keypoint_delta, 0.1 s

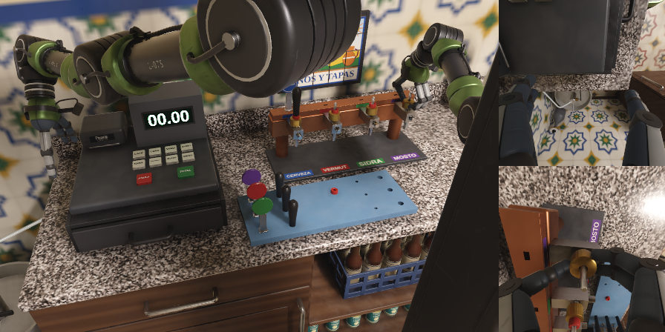R 466 610 1095, 1 100 -3, 41 -3 -91, 25, tips 0 -21 127, 12 20 130, -12 22 130. L -478 537 786, 0 100 0, 9 0 -100, 126, tips 0 75 145, 12 -74 147, -12 -74 147. Base. Camera 1687, -2 60 80, 100 4 0

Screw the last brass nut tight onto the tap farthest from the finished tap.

R499498497508499506488501508t500499499i500502500m500502500 L500500499 B500500500
